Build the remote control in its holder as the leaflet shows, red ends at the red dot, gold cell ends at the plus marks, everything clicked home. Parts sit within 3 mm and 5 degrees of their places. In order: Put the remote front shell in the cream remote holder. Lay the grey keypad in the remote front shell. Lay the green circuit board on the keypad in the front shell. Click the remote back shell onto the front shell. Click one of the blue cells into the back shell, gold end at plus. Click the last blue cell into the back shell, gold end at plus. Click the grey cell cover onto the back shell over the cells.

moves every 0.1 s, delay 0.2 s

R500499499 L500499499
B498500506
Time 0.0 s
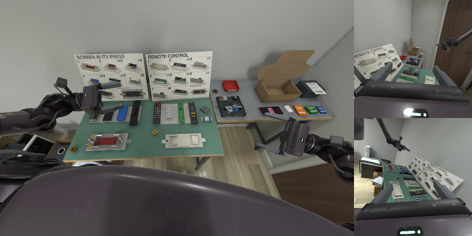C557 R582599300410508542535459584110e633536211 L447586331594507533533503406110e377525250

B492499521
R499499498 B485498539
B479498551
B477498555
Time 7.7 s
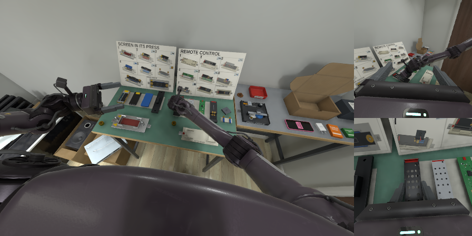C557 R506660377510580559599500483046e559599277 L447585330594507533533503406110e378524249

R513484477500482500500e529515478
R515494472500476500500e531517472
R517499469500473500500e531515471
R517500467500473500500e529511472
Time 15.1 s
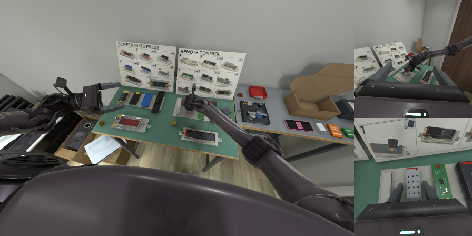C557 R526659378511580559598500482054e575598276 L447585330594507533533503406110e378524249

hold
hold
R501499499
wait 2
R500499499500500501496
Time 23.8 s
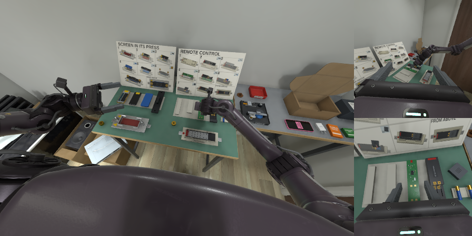C557 R544650363511581558598500483060e593601263 L447585330594507533533503406110e378524250

R502515510
R502512508
R502510507
R502507506
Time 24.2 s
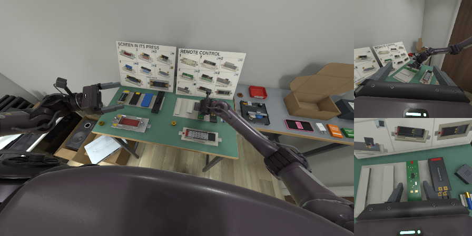C557 R544657368511581558598500483054e592599266 L447586330594507533533503406110e378524249

R502504502
hold
hold
R501499499500501500483
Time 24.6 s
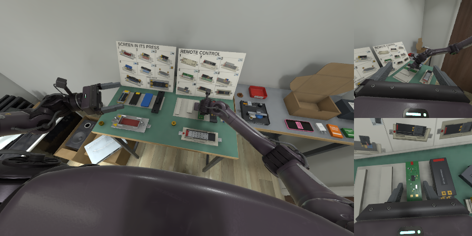C557 R545660371510581558598500483054e591599268 L447586330594507533533503406110e378524249

hold
R500499499
hold
hold
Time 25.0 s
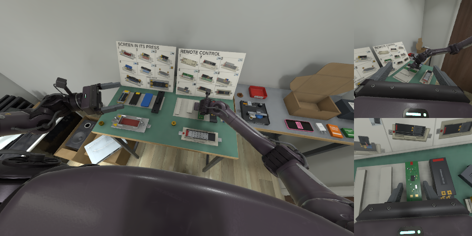C557 R545660371511581558598500482047e590599268 L447585330594507533533503406110e378524249

hold
R501499498500500501496
hold
hold
hold
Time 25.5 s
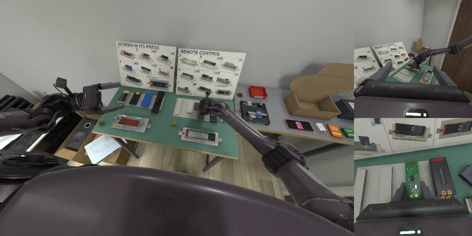C557 R545660371510581558598500482039e590599268 L447585330594507533533503406110e378524249

hold
hold
R500500499
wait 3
R500489499
R500479497500499500500
R499474491500494500500
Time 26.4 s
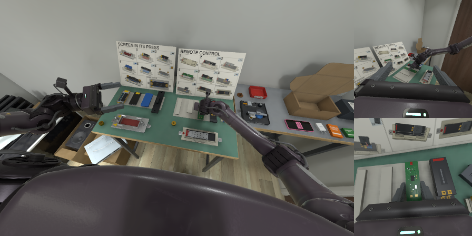C557 R544660370511581558598500482039e590599268 L447585330594507533533503406110e378524249

R498476483500489500500
R496484479500482500500
R495493477500476500500e519498485
R494498474500474500500
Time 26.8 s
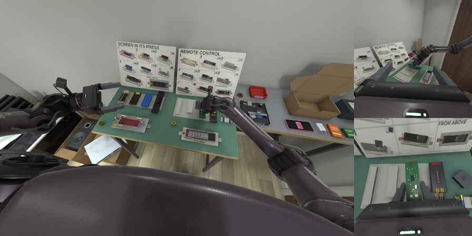C557 R543650366503581559600500494039e594599265 L447585330594507533533503406110e378524249

R494499472500473500500
R494500470500473500500
R494500469500473501500
R494500469499473501500
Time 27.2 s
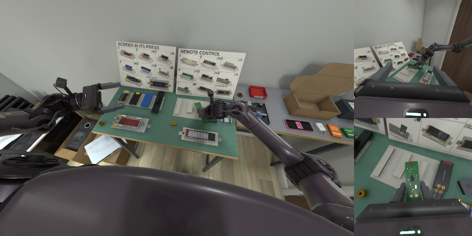C557 R541649354480581556594499534039e604597258 L447585330594507533533503406110e378524250

R494499469499474500500
R495499469500474500500
R495500469500473500500
R495499468500473500500
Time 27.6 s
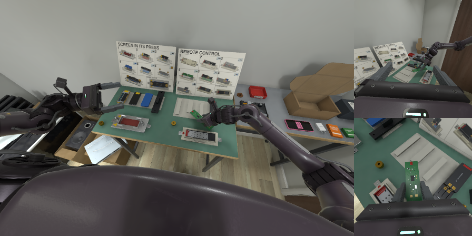C557 R538649341460581543573500569039e612592253 L447585330594507533533503406110e378524250

R496499468500474500500
R497500472500475500500
R498501476500477500500
R499503481499483500500
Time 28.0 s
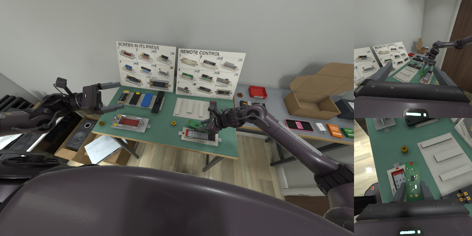C557 R535649327446581523539499592039e616588251 L447585330594507533533503406110e378524250

R499506486499490501500
R499510491500496501500
R500513495500499500500
R501509497
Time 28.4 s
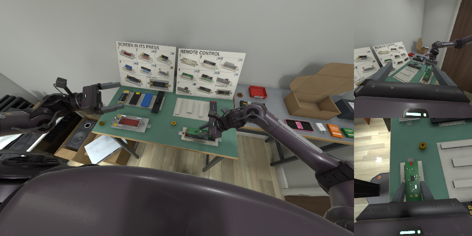C557 R535651320442581510518500598039e617587252 L447586330594507533533503406110e378524250

hold
R501500499
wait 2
R501501500501500499500
R501504500
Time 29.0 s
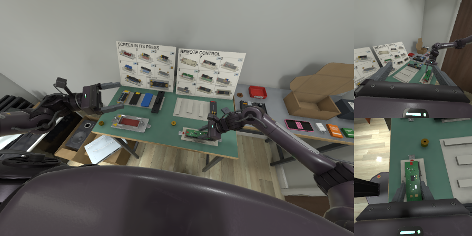C557 R535654319442581510518501598039e616588252 L447585330594507533533503406110e378524250

R501504500
R501503499
hold
hold
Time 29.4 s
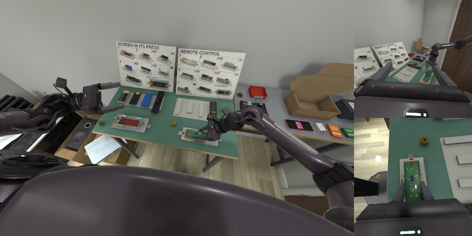C557 R535656320443581511518500598039e616588252 L447585330594507533533503406110e378524250

hold
R501500499500501500512
hold
hold
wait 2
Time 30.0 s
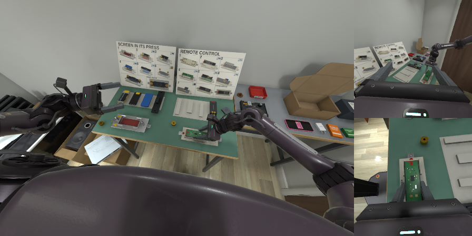C557 R535656320443581511518500598039e616588251 L447585330594507533533503406110e378524250

hold
R500499499
hold
hold
hold
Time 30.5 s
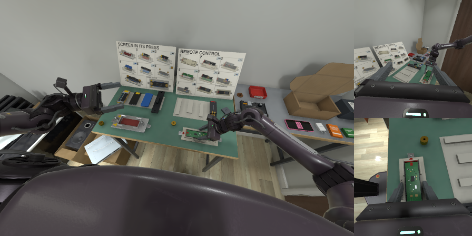C557 R535656320443581511518500598051e616588251 L447585330594507533533503406110e378524250

R501488500
R502477501500501500515
R507476507500507500500
R511480513500515500500
R512487516500522500500
